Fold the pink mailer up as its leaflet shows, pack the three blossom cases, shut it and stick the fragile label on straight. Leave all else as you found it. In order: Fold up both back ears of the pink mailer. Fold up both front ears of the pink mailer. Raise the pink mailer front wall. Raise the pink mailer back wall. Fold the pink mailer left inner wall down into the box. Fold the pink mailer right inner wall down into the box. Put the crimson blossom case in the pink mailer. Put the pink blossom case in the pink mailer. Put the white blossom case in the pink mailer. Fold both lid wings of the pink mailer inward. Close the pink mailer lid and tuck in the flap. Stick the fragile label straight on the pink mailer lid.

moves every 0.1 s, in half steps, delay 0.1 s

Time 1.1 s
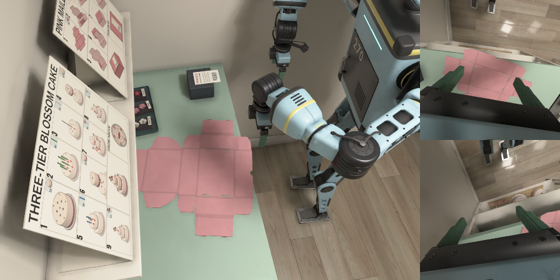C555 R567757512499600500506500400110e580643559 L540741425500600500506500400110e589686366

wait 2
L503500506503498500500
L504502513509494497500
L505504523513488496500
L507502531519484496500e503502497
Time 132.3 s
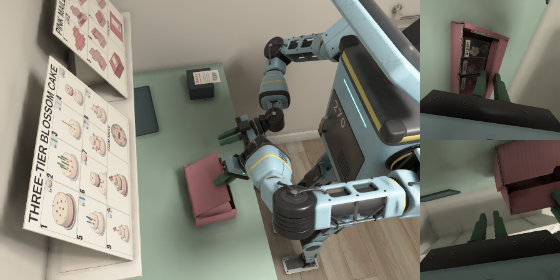C555 R505763432406524477524500403016e568736519 L505766387434573484429432483017e545687329

L510534502492500535500e497544544
L507526502493502528500
L504512502
hold
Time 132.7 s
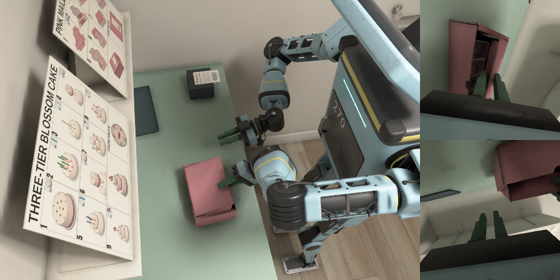C555 R504763432406524477524500403016e568736519 L506773387418554481448416487017e545696337

hold
hold
R500502500500500500534 L500502500500500500525
hold
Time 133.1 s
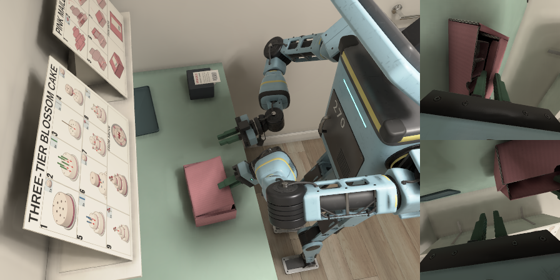C555 R504763432406524477524500403017e568736519 L507773387417553481449415488017e545697338

hold
hold
hold
hold
R503500521507496499500 L503500500503498492500
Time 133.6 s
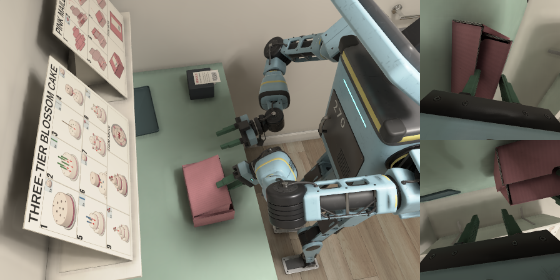C555 R504763432406524477524500403050e568736519 L507773387417553481449415488042e545697338

R511500556521490499500 L508498500505498476500
R517500583531488501500 L513498502507500466500
R519502591535486500500e536428573 L513498505508500465500
R519502591535486500500e540424569 L511500503508500465500
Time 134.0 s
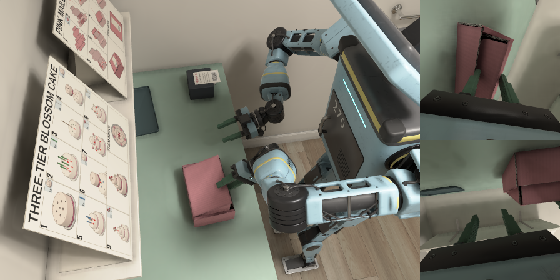C555 R506763442407527475529513405050e572729529 L508773388426565482437424485042e545694334

R516500591535486500500e546424564 L507500502510500464500
R518502590534486501500e552426556 L506500500510500464500
R518500590534486501500 L506502500510500464500
R518500590534486501500 L506506500507500463500
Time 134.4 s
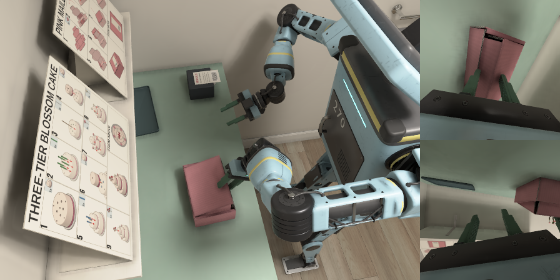C555 R511763462410534474538538416050e582712543 L510772388446583487419445481042e546690328

R518502590535486500500 L506512500507500463500
R518502593535486500500 L504512502510500464500
R518500593534486501500 L504512502510500464500e500508494
R518500590534488501500 L504510502507500472500e500506500
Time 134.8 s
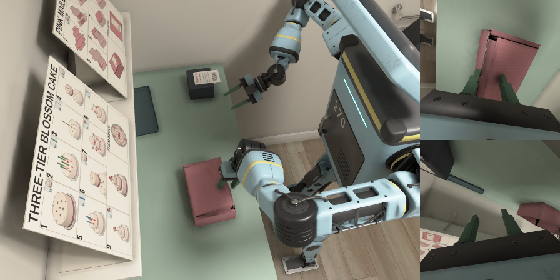C555 R515763484413542475547560436050e598694551 L511774388474596494406473478042e547690324

R518500590534488501500
R516500591534486501500 L500502500500500497500
R518502593534486498500
R519500591535486500500
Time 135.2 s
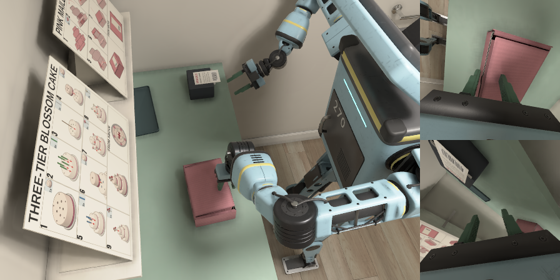C555 R519763501414546478551573455050e605685553 L512775389483598496404482477042e547691325

R519500591534486501500
R514502588534486501500
R504504581535488500500
R486512562535486500500
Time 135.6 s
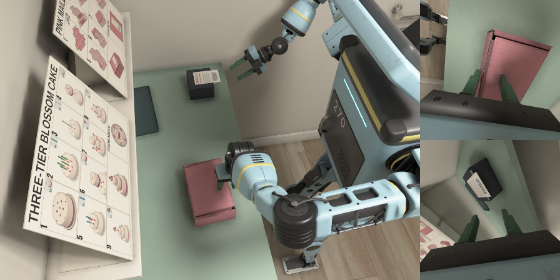C555 R523763523417552483555582485050e614675552 L512775389483598496404482477042e547691325

R466522537534486501500
R461522517525490501500 L500502500
R480512505513496499500
hold
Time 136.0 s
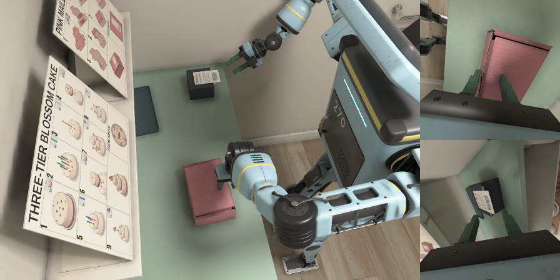C555 R517767530418556487555583508050e609678553 L512775389483598496404482477042e546691325

hold
R500498500
hold
hold
L500500497
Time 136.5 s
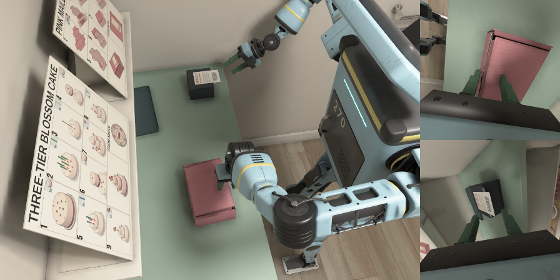C555 R517766530418556488555583508050e609678553 L512775389483598496404482477042e547691325

hold
hold
hold
L501508501502500490500
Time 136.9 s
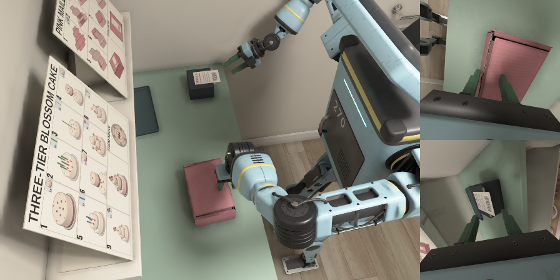C555 R517766530418556488555583508050e609678553 L512775388483598496404482477042e547691324

L504516502506500480500
L504520502506500478500
L500514500505500479500
L494482500503500486500
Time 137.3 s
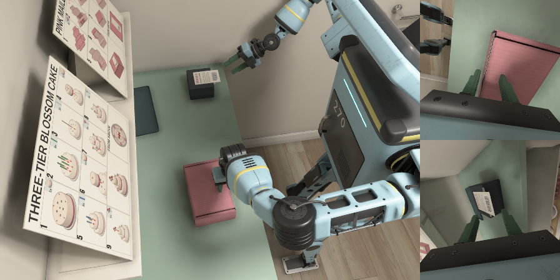C555 R517766530418556488555583508050e609678553 L512778389496600499403496477042e547694325

L483448499
L462436506499500501500
L441444513e490472534
L430452519500500503500e488480546
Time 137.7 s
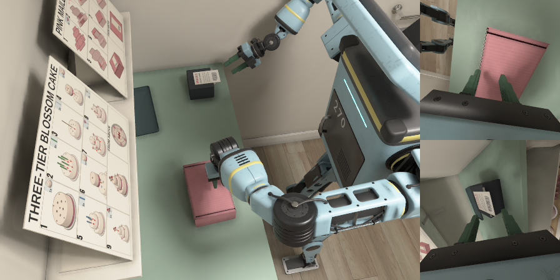C555 R517766530418556488555583508050e609678553 L507768389499600500403499477042e546691326

L424456518498500504500e491486552
L423456517
L430460516500500503500
L457476510
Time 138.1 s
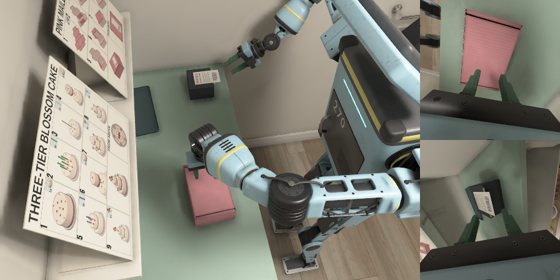C555 R517766530418556488555583508050e609678553 L490758393498600499403498477042e544688337

L486492502
hold
L500500500
R497504500
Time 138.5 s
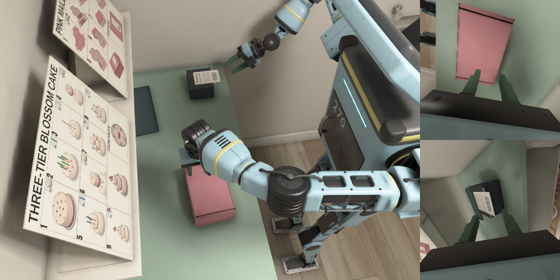C555 R517766530418556488555583508050e609678553 L487756394497600500403497477042e544688342

R479520501500498506500
R462536500498498513500
R455532498498500510500
R458520496500500506500
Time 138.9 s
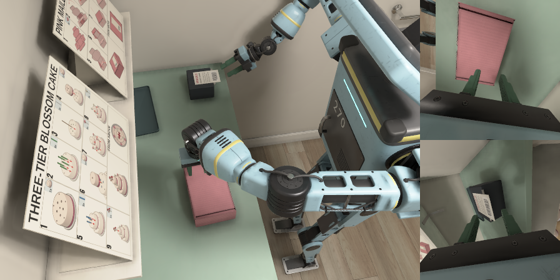C555 R511771530415551486551586508050e606683553 L487756394497600500403497477042e544688342

R462508494
R468504495
R480500496
R493500498
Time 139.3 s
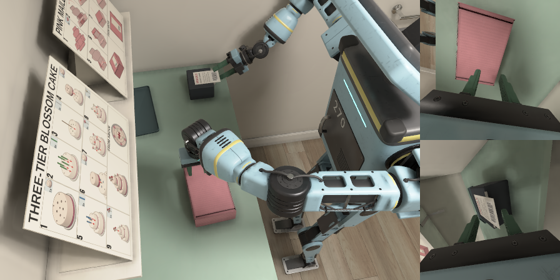C555 R503773529414550487549587508050e600690552 L487756394497600500403497477042e544688342

R500500500
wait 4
R501502501
hold
hold
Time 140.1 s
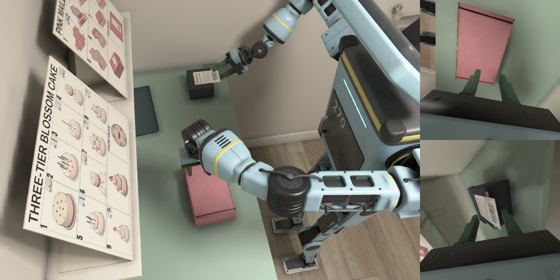C555 R503773529414550487549587508050e600690552 L487756394497600500403497477042e544688342

hold
R500500500500500500460
R500500500500500500460
R500500500500500500460
R500500500500500500463
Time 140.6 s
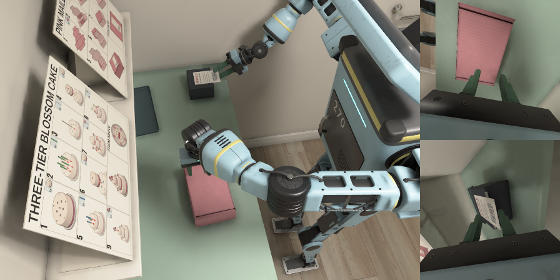C555 R503773529414550487549587508022e600690552 L487756394497600500403497477042e544688342

hold
hold
hold
hold
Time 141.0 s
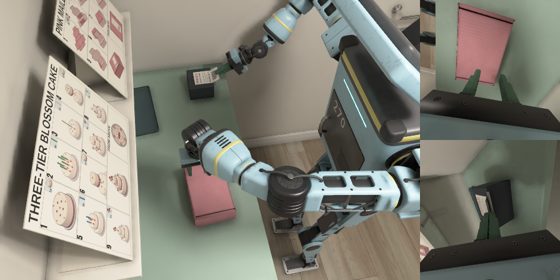C555 R503772529414549487549587508000e600690552 L487756394497600500403497477042e544688342

R507492502
R513470502
R521440499
R536420491
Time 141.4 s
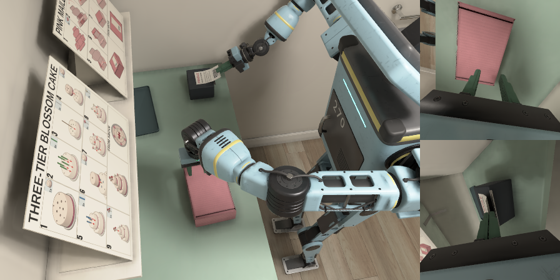C555 R504768529414550487549587508000e602687553 L487756394497600500403497477042e544688342

R535426467
R515458426499498499500
R498486398499496499500
R493498389
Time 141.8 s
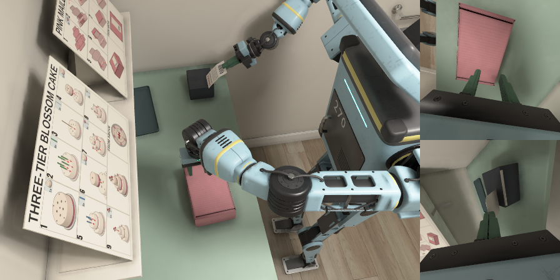C555 R510756515415551486550586509000e606678553 L487756394497600500403497477042e544688342

R494498391500498500500
R497498391500498497500
R494498391500498497500
R494498391501496499500
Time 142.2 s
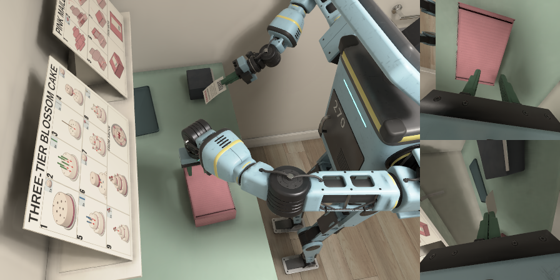C555 R509756495416552485551585509000e600686552 L487756394497600500403497477042e544688342

R493498389501496499500
R493498392e439590467
R495498392499498499500e432586456
R494498391e430586445
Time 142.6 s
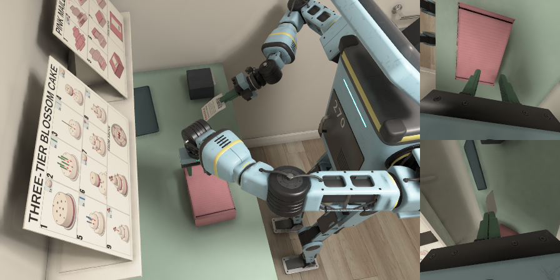C555 R507755468417553484552585510000e585710545 L487756394497600500403497477042e544688342

R494500391501498499500
R494496391501496499500
R495500392
R494498391501498499500
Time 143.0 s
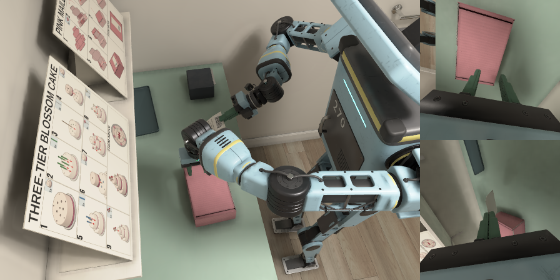C555 R506755448418554483553584511000e574723534 L487756394497600500403497477042e544688342

R494498391501498499500
R495498392500498497500e443542397
R495498392500498497500e449532395
R494498391e454526392
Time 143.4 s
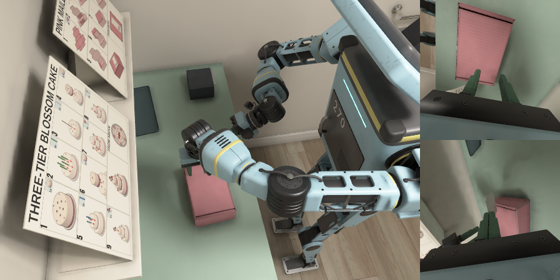C555 R505755424419556482555583512000e561736512 L487756394497600500403497477042e544688342

R495498392501498499500
R497500391
R497498418500498500500
R499498460
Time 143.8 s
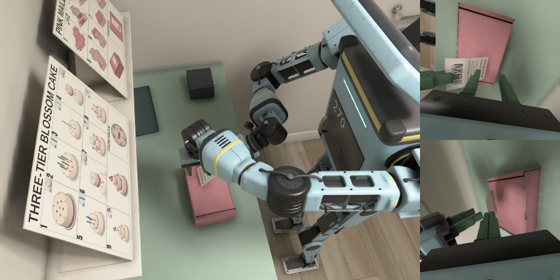C555 R504755399420557482555582513000e551741484 L487756394497600500403497477042e544688342

hold
R500500503
hold
hold
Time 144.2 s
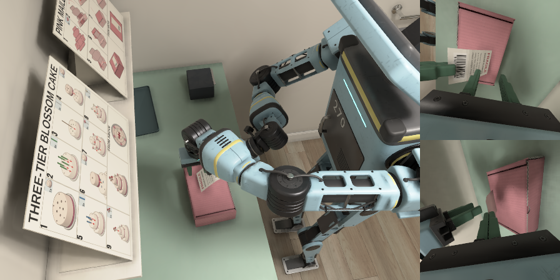C555 R504755399420557481555582513000e551741483 L487756394497600500403497477042e544688342

hold
R499500499
hold
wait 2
R499522501499500499500 L500512494499500501460
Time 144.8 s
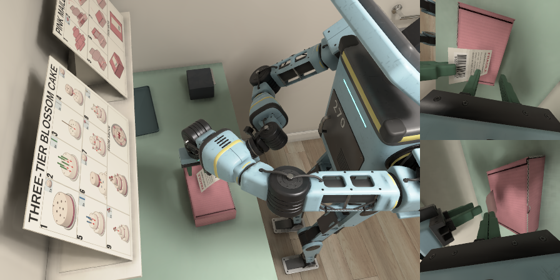C555 R503755398420557481555582513000e551741483 L487756394497600500403497477042e544688342

R499542501 L503524489499500501460
R501552501 L505532487500500500466
R500546500 L502528487
R500528500 L502518490
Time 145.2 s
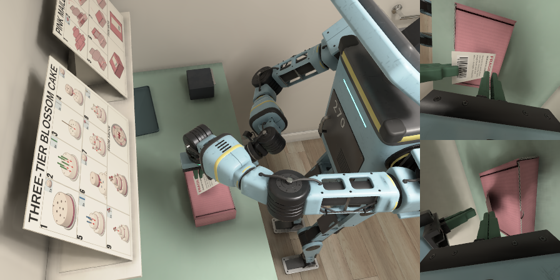C555 R503765399420557481556582513000e554744485 L487762391496600499403496477000e544691340

R500510500
hold
hold
R503512506 L497524506
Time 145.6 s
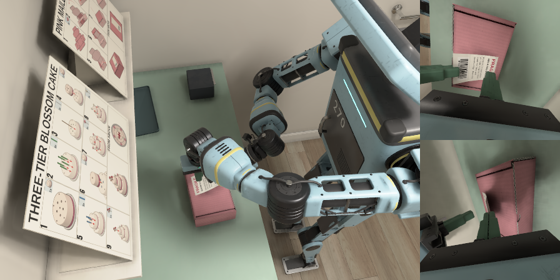C555 R503766399420557481556582513000e555745485 L488763391496600499403496477000e544691339

R504524507 L493546510
R503530506 L491558511
R501526504 L490552510e503528533
R501518501 L494542505
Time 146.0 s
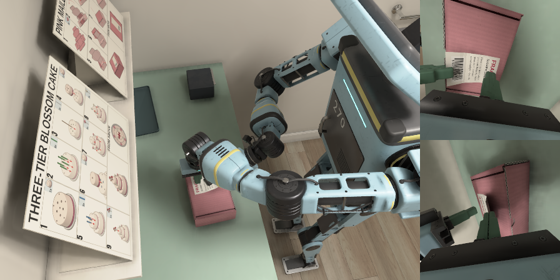C555 R504771400420557481556582513000e557746486 L486774393497600499403496477000e545698346

L499530501
L500520500
L500514500
R500500500 L500512500
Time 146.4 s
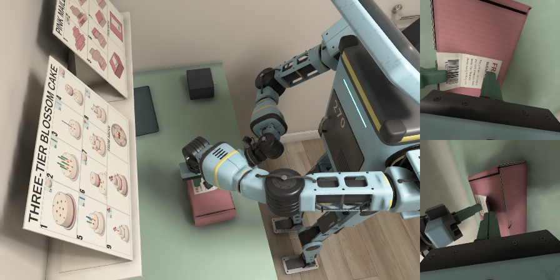C555 R504772400420557481556582513000e557747486 L486778393496600499403496477000e545701347

R500500500500500497500 L500516500
L500516500
R500500500 L500518500
hold
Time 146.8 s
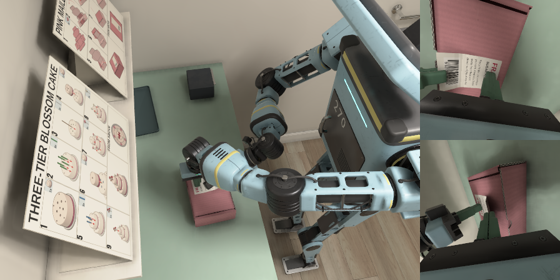C555 R504772400421558481556582513000e557746486 L486778393496600499403496477000e545701348

hold
hold
R500498500500500500510
R500498500500500500509
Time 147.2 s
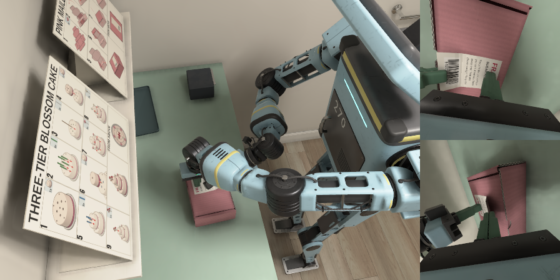C555 R504773400421558481556582514009e557746486 L486778393496600499403496477000e545701348

hold
hold
R507490504
R525476509
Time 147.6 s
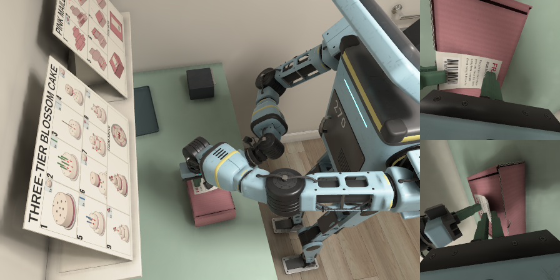C555 R505772400421558481556582513008e557747486 L486778393496600499403496477000e545701348

R532470525e500492527
R519472550500500497500
R503478571500500494500 L501510501
R491486579 L501492501
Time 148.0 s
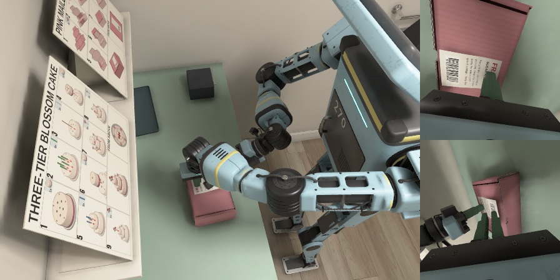C555 R510766410422559481558580514008e558744496 L486778393496600499403496477000e545701348

R487486583502500496500 L521482505
R490486583502500496500 L552480512
R493490563502500496500 L558494512e499478463
R498498530 L534514507
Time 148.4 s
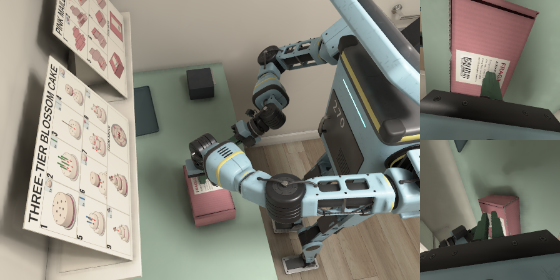C555 R508763425423561482560579514008e561739509 L492775395496600499403496477000e545698342

L508522500
L499522499
L497516500
L500514500
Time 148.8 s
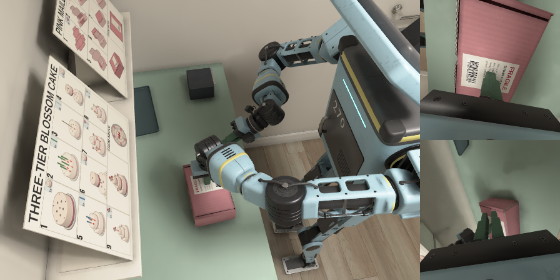C555 R508763427424562482560579514008e562737512 L495778395496600499403496477000e545698341

L500518500
L501520501
L503510500
L504490502
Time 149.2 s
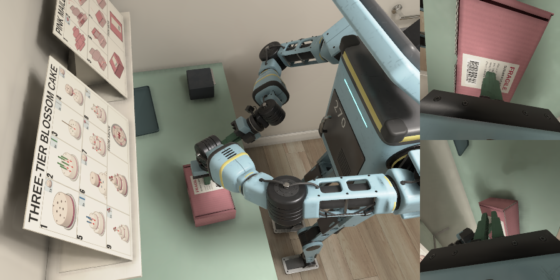C555 R508763427424562482560578514008e562737512 L495778395496600499403496477000e545699341

L524480505
R500496500 L552478512
L558496512
L531514507e502498496
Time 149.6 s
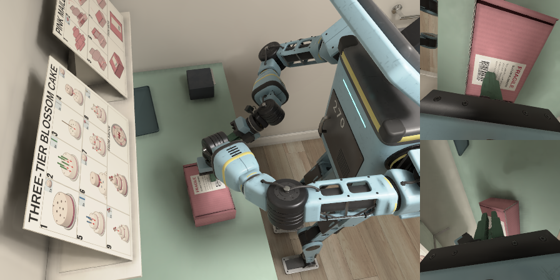C555 R508763427424562482560579514008e562737512 L502775397496600499403496477000e545696337

L508524503
L499520501
L500518500
L500514500
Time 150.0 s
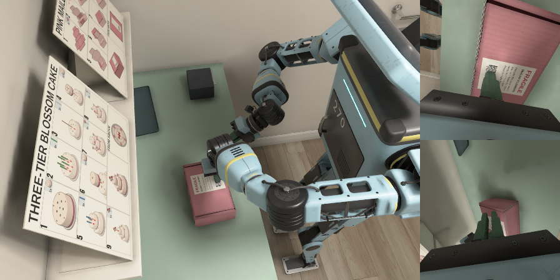C555 R508763427424562482560578514008e562737512 L504778398496600499403496477000e545697337

L501516499
L501520499
hold
hold
hold
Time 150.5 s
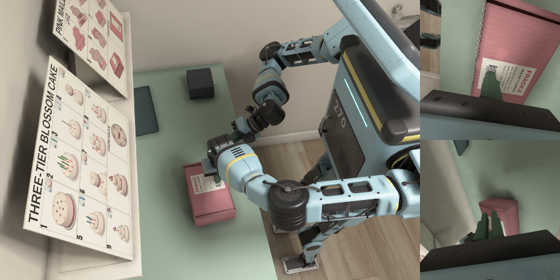C555 R508763427424562482560578514008e562737512 L504778398496600499403496477000e545697337

hold
R494498500
hold
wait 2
R488476514500500500540 L502480496499500501540
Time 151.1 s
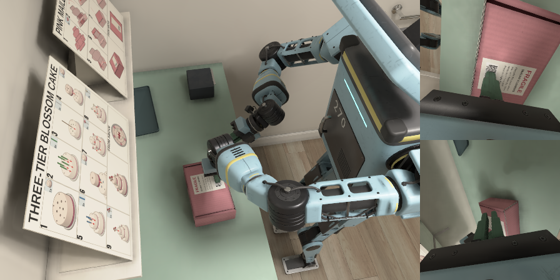C555 R508763427424562482560578514008e562737512 L504778398496600499403496477000e545697337

R481452526500500500540 L505440487499500501540
R478438532499500501540 L507414466500500506540e503436451
R483446529500500500540 L516424444497500508540
R489468518500500500540 L520434430495500510540
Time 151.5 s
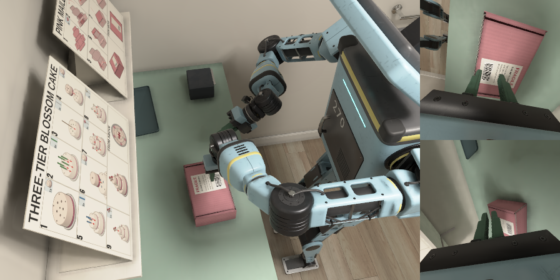C555 R504752433424562482560579514013e560730517 L506764391491600498403491477051e546686327

R496490507500500500540 L518436428498500510529
R499502501500500500540 L517436427498500510500
R500502500500500500538 L518440431498500510500
L513464458497500506500
